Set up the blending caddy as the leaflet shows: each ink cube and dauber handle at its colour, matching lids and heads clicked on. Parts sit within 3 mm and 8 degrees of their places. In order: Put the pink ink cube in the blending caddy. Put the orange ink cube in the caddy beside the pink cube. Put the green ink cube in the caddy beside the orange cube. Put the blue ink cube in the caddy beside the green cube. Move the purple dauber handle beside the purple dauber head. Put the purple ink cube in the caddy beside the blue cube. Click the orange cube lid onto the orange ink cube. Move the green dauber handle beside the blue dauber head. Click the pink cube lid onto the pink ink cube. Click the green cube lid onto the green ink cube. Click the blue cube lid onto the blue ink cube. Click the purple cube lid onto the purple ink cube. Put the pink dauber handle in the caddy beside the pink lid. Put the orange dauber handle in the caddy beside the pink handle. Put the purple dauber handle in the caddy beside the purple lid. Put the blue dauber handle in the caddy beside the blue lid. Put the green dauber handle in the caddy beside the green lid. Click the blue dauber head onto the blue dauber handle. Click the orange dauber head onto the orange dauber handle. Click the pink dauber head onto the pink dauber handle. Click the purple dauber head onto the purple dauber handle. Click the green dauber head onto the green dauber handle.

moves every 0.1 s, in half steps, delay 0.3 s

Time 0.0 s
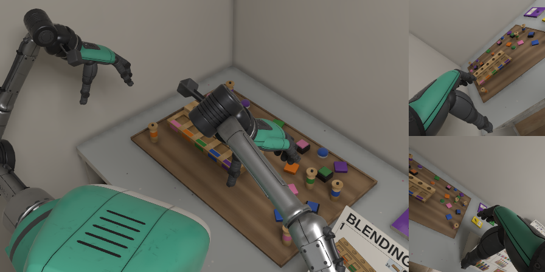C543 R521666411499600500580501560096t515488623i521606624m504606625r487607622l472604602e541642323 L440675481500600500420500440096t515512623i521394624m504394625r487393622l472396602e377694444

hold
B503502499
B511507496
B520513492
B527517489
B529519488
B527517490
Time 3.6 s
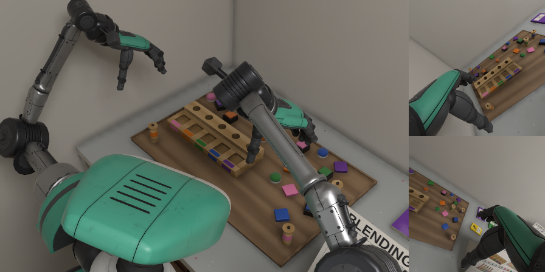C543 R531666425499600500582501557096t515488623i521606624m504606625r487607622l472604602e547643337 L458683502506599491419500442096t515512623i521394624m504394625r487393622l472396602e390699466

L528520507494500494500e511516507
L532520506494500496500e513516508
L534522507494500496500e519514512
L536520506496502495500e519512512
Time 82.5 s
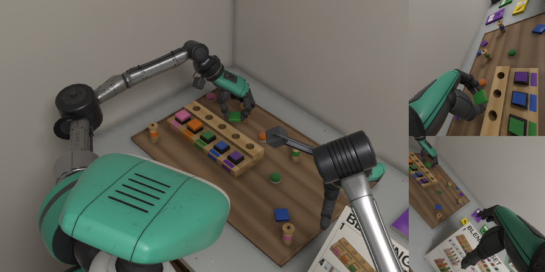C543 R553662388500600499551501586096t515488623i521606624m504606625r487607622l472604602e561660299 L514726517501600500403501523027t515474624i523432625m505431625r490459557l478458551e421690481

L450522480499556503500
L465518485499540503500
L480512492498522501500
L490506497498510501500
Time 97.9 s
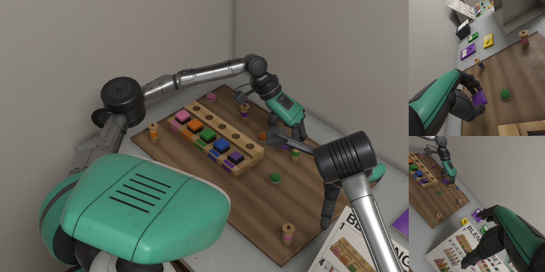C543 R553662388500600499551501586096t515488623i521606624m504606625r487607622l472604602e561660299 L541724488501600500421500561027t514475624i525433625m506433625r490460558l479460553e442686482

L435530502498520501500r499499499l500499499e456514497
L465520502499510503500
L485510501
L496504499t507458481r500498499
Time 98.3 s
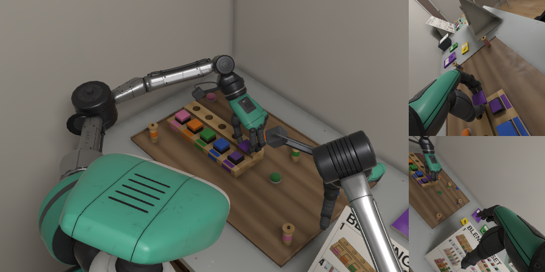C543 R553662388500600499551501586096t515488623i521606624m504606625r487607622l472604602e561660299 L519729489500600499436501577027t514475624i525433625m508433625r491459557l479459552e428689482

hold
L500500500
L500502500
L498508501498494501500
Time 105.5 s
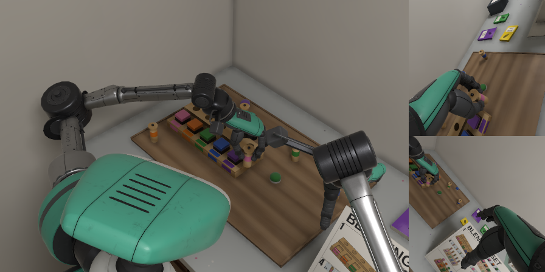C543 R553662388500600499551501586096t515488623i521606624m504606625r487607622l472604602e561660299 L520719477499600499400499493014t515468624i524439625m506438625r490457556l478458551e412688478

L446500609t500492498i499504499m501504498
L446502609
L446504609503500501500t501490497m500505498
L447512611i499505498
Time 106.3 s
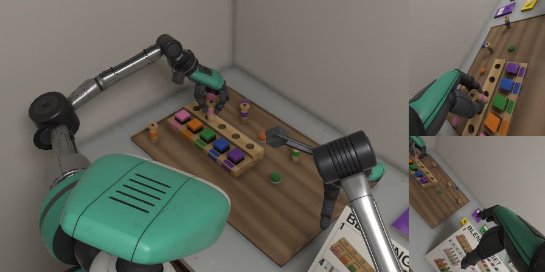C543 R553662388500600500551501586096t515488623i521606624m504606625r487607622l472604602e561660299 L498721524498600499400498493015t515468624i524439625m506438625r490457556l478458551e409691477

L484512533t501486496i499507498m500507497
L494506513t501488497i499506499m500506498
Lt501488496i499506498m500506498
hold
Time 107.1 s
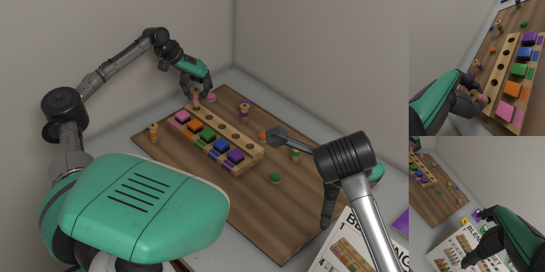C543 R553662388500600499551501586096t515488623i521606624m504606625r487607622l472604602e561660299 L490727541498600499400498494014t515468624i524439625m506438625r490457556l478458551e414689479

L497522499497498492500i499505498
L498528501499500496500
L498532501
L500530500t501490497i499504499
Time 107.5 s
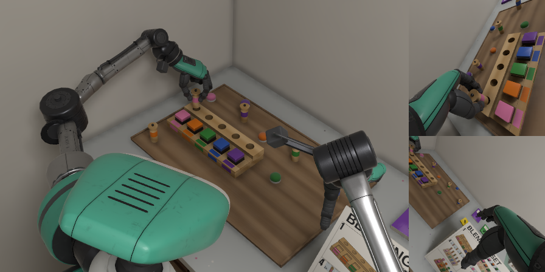C543 R553662388500600499551501586096t515488623i521606624m504606625r487607622l472604602e561660299 L490729541501600499400501493015t515469624i524439625m506438625r490457556l478458551e412691479

L499516498
L500506500
Lt501489497i499506498m500506498
L500502500t501488497
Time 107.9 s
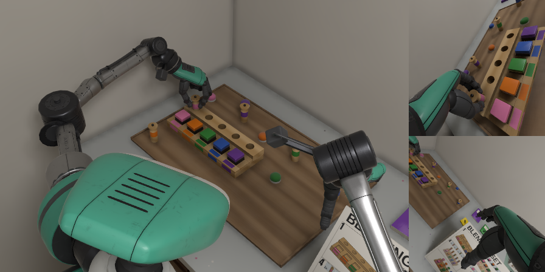C543 R553662388500600499551501586096t515488623i521606624m504606625r487607622l472604602e561660299 L490735541502600498400502493015t515468624i523439625m506438625r490457556l478458551e412692478

Lt501490497i499505498m500505498
L498500501t500497499i500502499m500502499
L498498501t500501500i500499500m500499500
L500498500t500501500i500498500m500498500
L500496500t500502500i500498500m500498500
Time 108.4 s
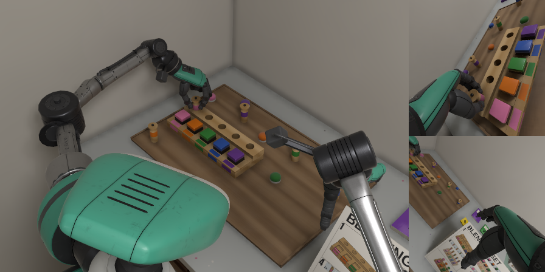C543 R553662388500600499551501586096t515488623i521606624m504606625r487607622l472604602e561660299 L490735541502600498400502493014t515468624i523439625m506438625r490457556l478458551e412692478

L500490500t500502500i500497500m500498500
L500484500t500506500i500494500m500494500r500501501l500501501
L500476500t500511500i500488500m500489500r500500503l500500503
L499468498t500512500i500488500m500488500r500501505l500501504
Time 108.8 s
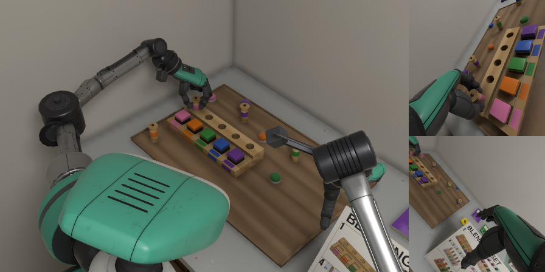C543 R553662388500600499551501586096t515488623i521606624m504606625r487607622l472604602e561660299 L490734541502600498400502493019t515471624i524437625m506436625r490457556l478458551e412692478

L499450496r500503505l501502506
L493436492r500502506
L472446476r500500503l500501502
L448468457r500500502l500500502
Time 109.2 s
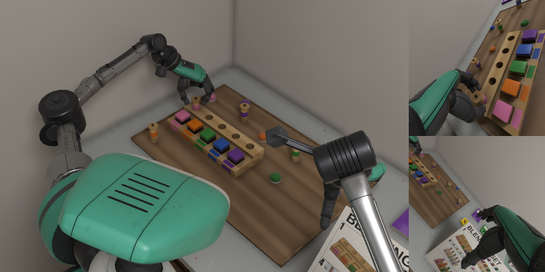C543 R553662388500600499551501586096t515488623i521606624m504606625r487607622l472604602e561660299 L490729541502600498400502493042t515482624i524425625m506424625r490458560l478459554e412691478

L424488438501500502500r500500502
Re500502500 L410504426e411552449
L406522423499500503500e414564438
L414538427499502503500e428564437
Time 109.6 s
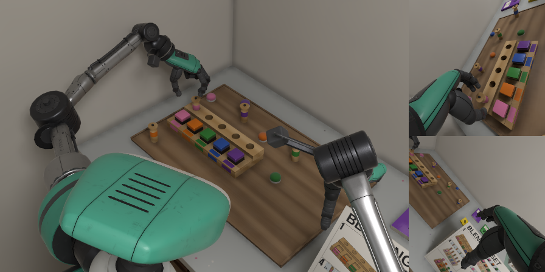C543 R553662388500600499551501586096t515488623i521606624m504606625r487607622l472604602e561660299 L482720534502600499400502493047t515484624i524423625m506422625r490459564l478460558e401693474

L433536445
L457528463
L481516482
L494506494
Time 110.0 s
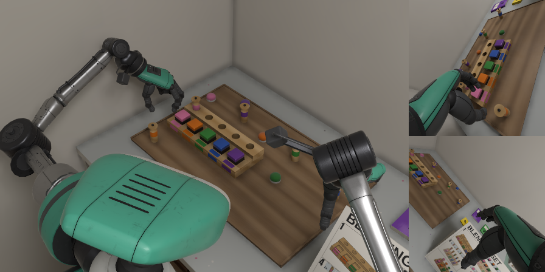C543 R553662388500600499551501586096t515488623i521606624m504606625r487607622l472604602e561660299 L463725520500600500400500493047t515484624i524423625m506422625r490459565l478460559e386705461

hold
hold
L499520503t500498500i500502500m500502500
L499540503t500492500i500507500m500508500
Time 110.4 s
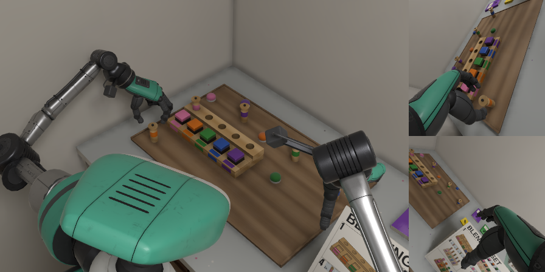C543 R553662388500600499551501586096t515488623i521606624m504606625r487607622l472604602e561660299 L459728516500600500400500493047t515484624i524423625m506422625r490459565l478460559e384707458

L499550503t500489500i500511500m500511500
L498548501t500489500i500511500m500511500
L498534501t500491500i500510500m500510500
L500518500t500496500i500503500m500505500
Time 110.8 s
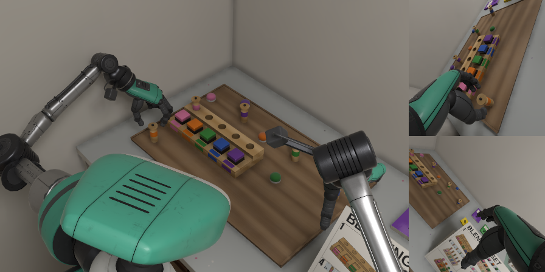C543 R553662388500600499551501586096t515488623i521606624m504606625r487607622l472604602e561660299 L459733517500600499400500494038t515480624i524427625m506427625r490459566l478460559e383707457

L500506500501500502500i500503500m500503500
L499502498t500497500m501500500
Lt501496499m500503499
Lt501486496i499505498m500507497r500500498l501500498
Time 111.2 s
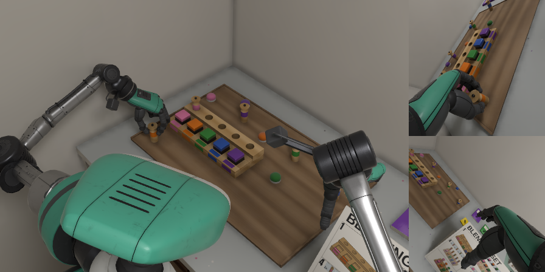C543 R553662388500600499551501586096t515488623i521606624m504606625r487607622l472604602e561660299 L459739517500600499400500493018t515471624i524437625m506437625r490459566l478460559e382708457

Lt502480493i498509497m499511495r500500497
Lt502482494l501500497
Li498509497r500500497
L500498500t501483494m500510496r500500497l501500498
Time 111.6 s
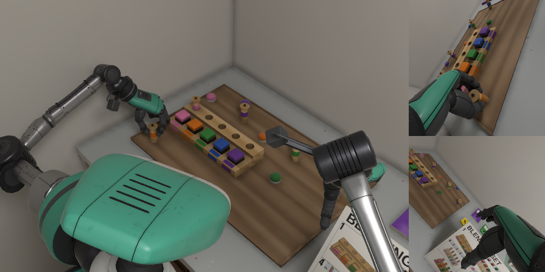C543 R553662388500600499551501586096t515488623i521606624m504606625r487607622l472604602e561660299 L459739517499600499400499493015t515468624i524438625m506438625r490459565l479460558e382707457

L500486500i499509497l500500498
L505470502m500509497r500500497l500500498
L524446508
L549428516t501484495r500499497l500499498
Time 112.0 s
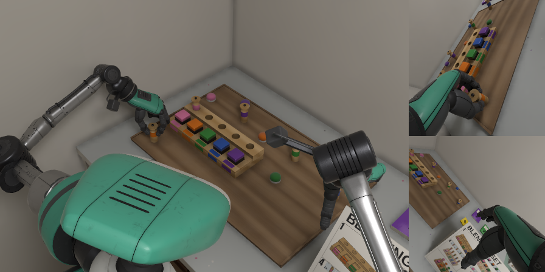C543 R553662388500600499551501586096t515488623i521606624m504606625r487607622l472604602e561660299 L459739517499600499400499493014t515468623i523438625m506439624r490459561l479460555e382707457

L578432527t501485495i499508498l500499498
L602450535l500499498
L614472539499500503500m500508496r499499499
L616492539
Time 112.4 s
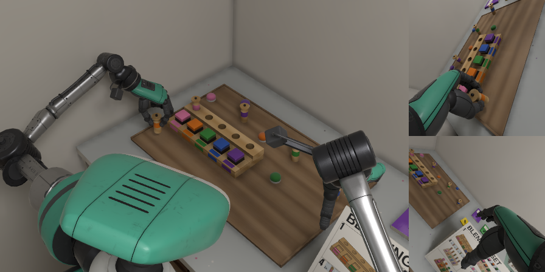C543 R553662388500600499551501586096t515488623i521606624m504606625r487607622l472604602e561660299 L466727519499600499400499494014t515468623i524439625m506439625r490459558l479460553e389701465

L605508537t500487496i498507498m500508497r500499499l500499499
L586518531502498499500t500488496i498506498m500507497r500499499e569470532
L554520519t500489497e540482517
L524518508i499506498e515494507
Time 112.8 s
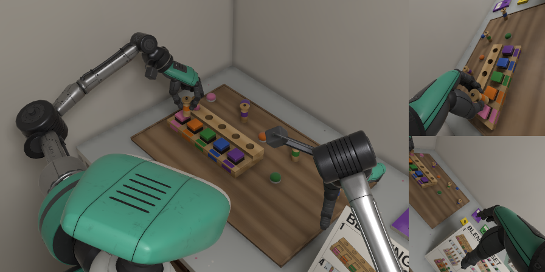C543 R553662388500600499551501586096t515488623i521606624m504606625r487607622l472604602e561660299 L489723527497600498400497494014t515468623i524439625m506439625r490458557l478459552e407692477

L505514502e501502502
L501504502502500499500
hold
hold
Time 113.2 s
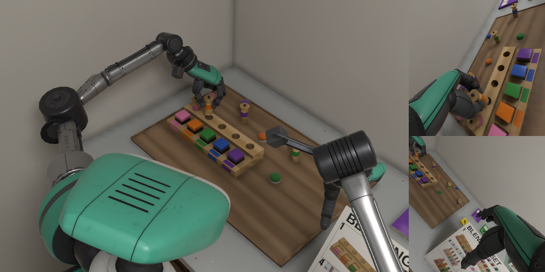C543 R553662388500600499551501586096t515488623i521606624m504606625r487607622l472604602e561660299 L499726530497600498400497493014t515469624i523439625m506439625r490457556l478458551e413689479

hold
L500500500
L498504501
L496510501497500497500
L496518499
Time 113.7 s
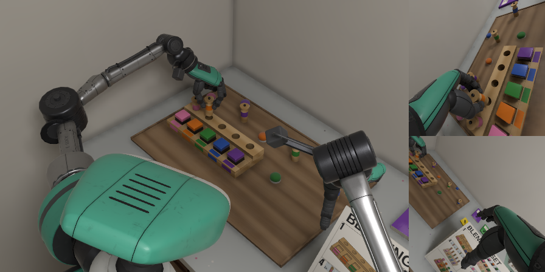C543 R553662388500600499551501586096t515488623i521606624m504606625r487607622l472604602e561660299 L500727530498600499400497493014t515469624i523439625m506439625r490457556l478458551e413689479

L497526499
L499530498499500498500m500506498
L500532500
L500524500
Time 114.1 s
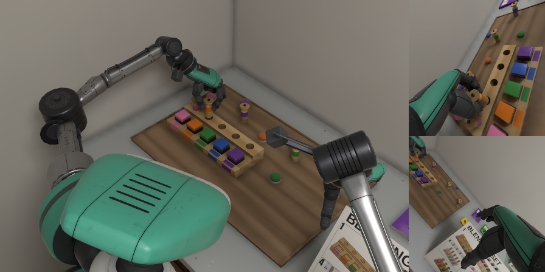C543 R553662388500600499551501586096t515488623i521606624m504606625r487607622l472604602e561660299 L499729530499600497400499493014t515469624i523439625m506439625r490457556l478458551e412690479

hold
Lt501489497i499505499
L500504500
hold
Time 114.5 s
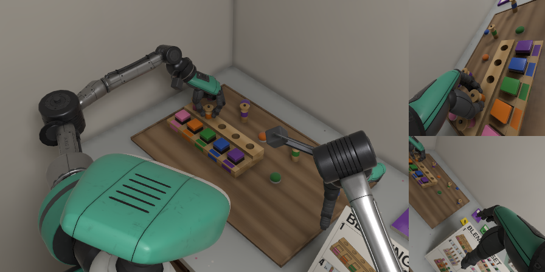C543 R553662388500600499551501586096t515488623i521606624m504606625r487607622l472604602e561660299 L499735530500600497400500493014t515469624i523439625m506439625r490457556l478458551e412691478

Lt500494499i500502499m500503499
L500502500t500499500i500500499m500500501
L500500500t500501500i500499500m500499500
L500498500t500501500i500498500m500498500
L500494500t500502499i500497500m500498499
L500488500t500503500i500497500m500497500
L500478500t500508500i500492500m500490500r500500503l500501503
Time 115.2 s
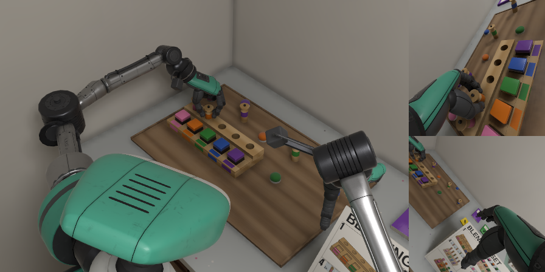C543 R553662388500600499551501586096t515488623i521606624m504606625r487607622l472604602e561660299 L499735530500600497400499493018t515471624i524438625m506438625r490457556l478458551e412691478

L500472500t500513500i500487500m500486500r500501504
L500460500t500510500r500502507l501502506
L500446500l500501503
L504446501r500500503l500500503
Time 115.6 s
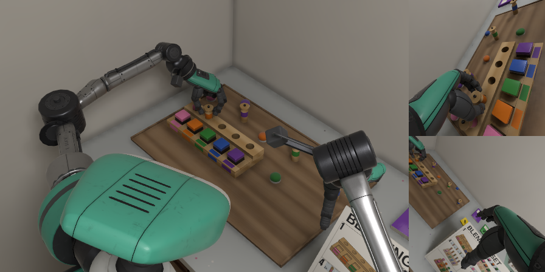C543 R553662388500600499551501586096t515488623i521606624m504606625r487607622l472604602e561660299 L499731531500600497400500493034t514478624i524429625m506428625r490458558l478459553e412691479

L509464501r500500502l500500502
L528484507r500500502
L559498517e554478514
L585514524503500501500r500500502l501500501e583474517
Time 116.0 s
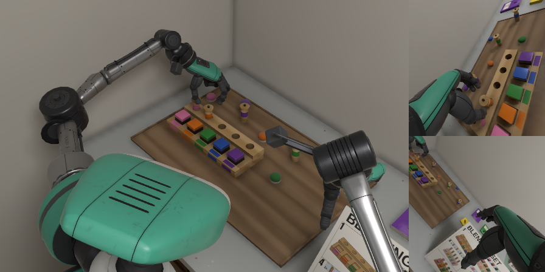C543 R553662388500600499551501586096t515488623i521606624m504606625r487607622l472604602e561660299 L500721531500600497400500493046t514484624i524423625m506422625r490459563l478460557e414689479

L601526527
L592534524504498501500
L566530519l500501501
L536518510r500501500
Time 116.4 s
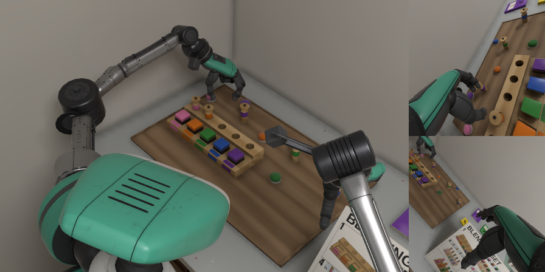C543 R553662388500600499551501586096t515488623i521606624m504606625r487607622l472604602e561660299 L516723535499600497400499493046t514484624i524423625m506422625r490459566l479460559e430685482

L515508505
hold
hold
hold
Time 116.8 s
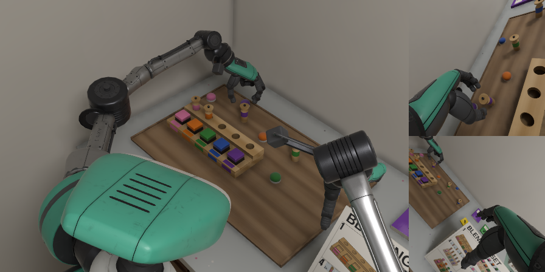C543 R553662388500600499551501586096t515488623i521606624m504606625r487607622l472604602e561660299 L526728537499600499400499493046t514484624i524423625m506422625r490460566l478461560e441685482

L499518498500502500500t501495500i500505500m500505500
L501538496t501489500i500510500m500511500
L499548498t500489500i500511500m500512500
L500546500t500490500i500510500m500512500
L500534500501500497500t500493500i500503500m500505500
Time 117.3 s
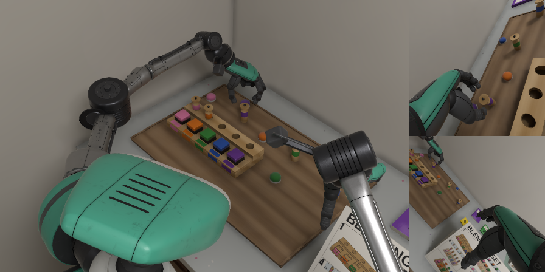C543 R553662388500600499551501586096t515488623i521606624m504606625r487607622l472604602e561660299 L526731537499600499400499493041t515482624i524425625m506425625r490460566l478461560e440687483

L499518498t500498500i500503500m500504500
Lt500497500i500503500
Lt500494498m500504498
L500500500t502481494i498508498m500509496r500500497l501500498
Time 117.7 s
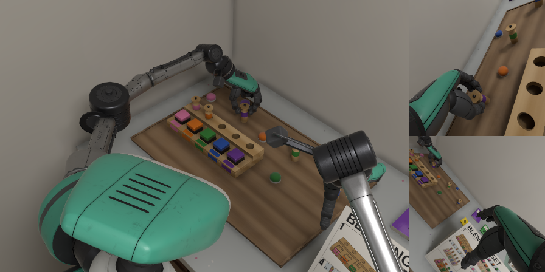C543 R553662388500600499551501586096t515488623i521606624m504606625r487607622l472604602e561660299 L526739537500600499400500494019t515470624i524435625m506437625r490460566l478461560e439690483

Lt502477491i498510496m500511495
Lt502482493i498509496m500509496r500500497l501499497
L499498498t501483494i499510497m499510496r500500497l501499497
L502486493r500500497e495486498
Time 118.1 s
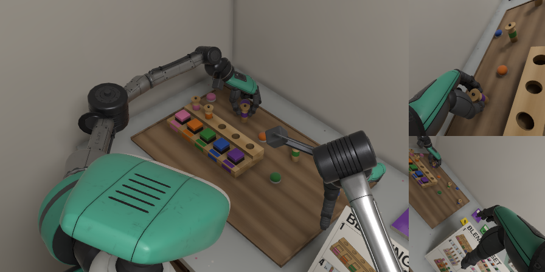C543 R553662388500600499551501586096t515488623i521606624m504606625r487607622l472604602e561660299 L526739537500600499400500493014t515467623i524437625m506439625r490460565l479461559e439690483

L502470482r500500497l500500498
L504446452i498509498m500509497r500500497l500500498
L504428422499500503500t501485495i498508497m500508497l500500498
L505432396r500499497l500499498
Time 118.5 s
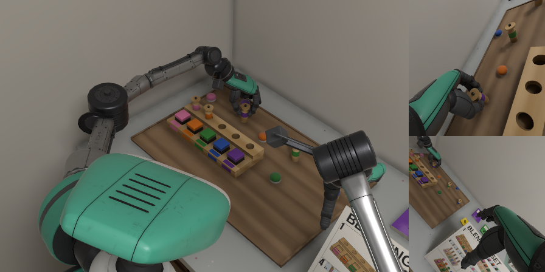C543 R553662388500600499551501586096t515488623i521606624m504606625r487607622l472604602e561660299 L526738536500600499400500493013t515467623i524438625m506439625r490460561l479460555e438688483

L506450383l500499498
L507478385499500503500
L507498395e472498493
L505514426t501486496i499508498r500499499l500499499e483500495
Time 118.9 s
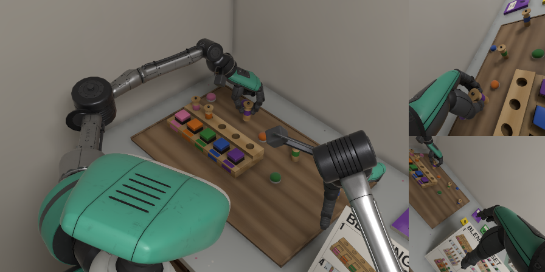C543 R553662388500600499551501586096t515488623i521606624m504606625r487607622l472604602e561660299 L527725519499600500400499493014t515467623i523438625m506439625r490460558l479460553e427684482

L501520457498502501500e490502495
L500518483
Li499507498r499498499
Lt501487496i499506498m500507497
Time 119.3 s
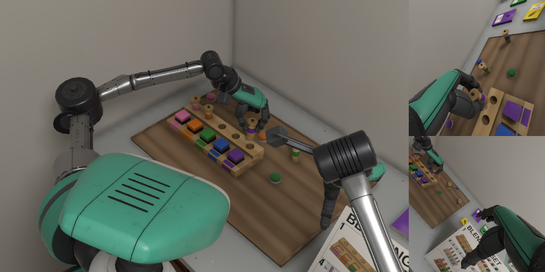C543 R553662388500600500551501586096t515488623i521606624m504606625r487607622l472604602e561660299 L527725500498600500400498493014t515468624i524438625m506440625r490459557l478459551e422684481

Lt500488497m500506498
L497498499t500489497i499505498
L494502502496500495500m500505498
L492506503494498489500t500490497
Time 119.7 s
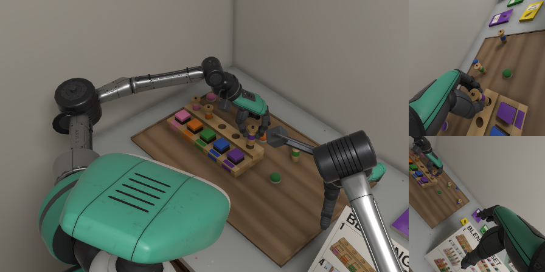C543 R553662388500600499551501586096t515488623i521606624m504606625r487607622l472604602e561660299 L527727499498600499400498494014t515468624i524438625m506440625r490457556l478458551e422684481

L492510503495498491500i499504499
L496512501
L500520500
L500528500
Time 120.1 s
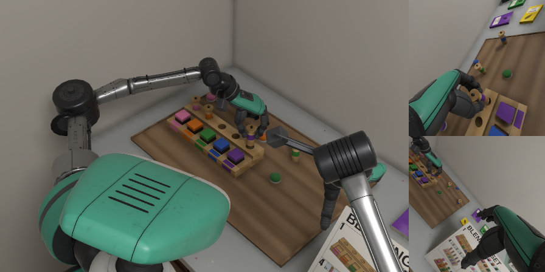C543 R553662388500600499551501586096t515488623i521606624m504606625r487607622l472604602e561660299 L527728499502600497400502493014t515468624i524438625m506439625r490457556l478458551e420686480

L500530500
L500528500
L500518500
hold
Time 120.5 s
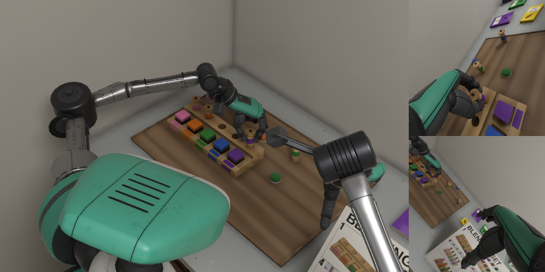C543 R553662388500600499551501586096t515488623i521606624m504606625r487607622l472604602e561660299 L526732499503600496400502493015t515468624i524437625m506439625r490457556l478458551e419688480

L497504499t501489497i499506498m500506498
hold
Lt500492498i499505499m500505499
L498502501t500497499i500501499m500502499
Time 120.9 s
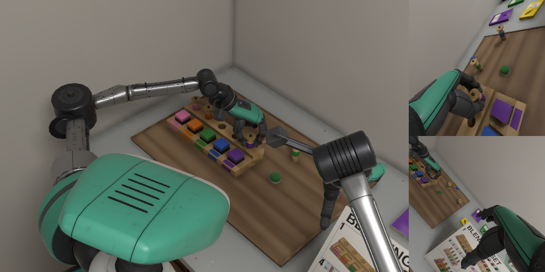C543 R553662388500600500551501586096t515488623i521606624m504606625r487607622l472604602e561660299 L527735499503600496400503493015t515468624i524437625m506439625r490457556l478458551e419688480

L498500501t500501500i500499500m500499500
Lt500501500i500498500m500499500
L500496500t500502500i500498500m500498500
L500490500t500502500i500497500m500497500
L500484500t500506500i500495500m500492500r500501501l500501501
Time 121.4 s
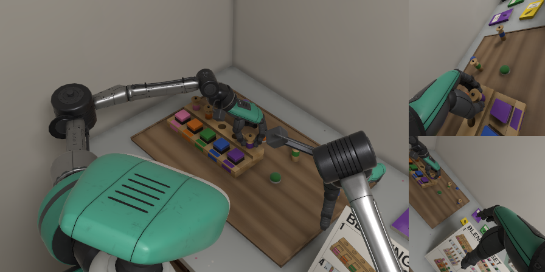C543 R553662388500600499551501586096t515488623i521606624m504606625r487607622l472604602e561660299 L526735499503600496400502493017t515470624i524436625m506438625r490457556l478458551e419688481

L500476500t500511500i500489500m500488500r500501502
L500466500t500512500i500489500m500488500r500502506l501502505
L505446496m500492500r500501504l501501503
L513430489l501501506e515476499
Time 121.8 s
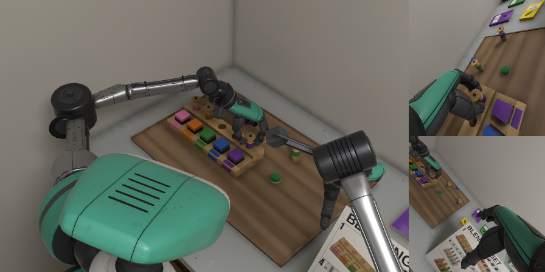C543 R553662388500600499551501586096t515488623i521606624m504606625r487607622l472604602e561660299 L526732499503600496400502493030t515475624i524430625m506430625r490458557l478459552e419688480

Re501502502 L535434473r500502503e530466502
L560450455r500502503l500501504
L582476438501500502500r500501503l500500502
L596488429503500501500r500500502
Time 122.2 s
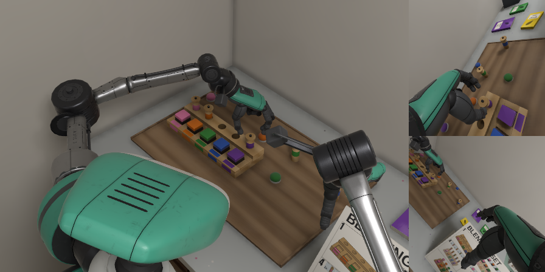C543 R553662388500600500551500586096t515488623i521606624m504606625r487607622l472604602e561660299 L530720497503600496400503493046t515484624i524422625m506422625r490460561l479461557e423683481

L598500424503500501500e590466495
L598504424503500501500r500499501e594470489
L598516424503500501500r500499501e596474482
L599530426503500501500r500499501e598484477
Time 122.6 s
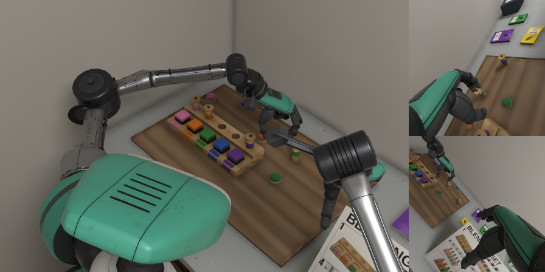C543 R553662388500600499551501586096t515488623i521606624m504606625r487607622l472604602e561660299 L548717483501600497400501493047t515484624i524422625m506422625r490461565l478461560e439676481

L596542429e597494473
L589544434502500499500
L566536448
L543524465502500499500
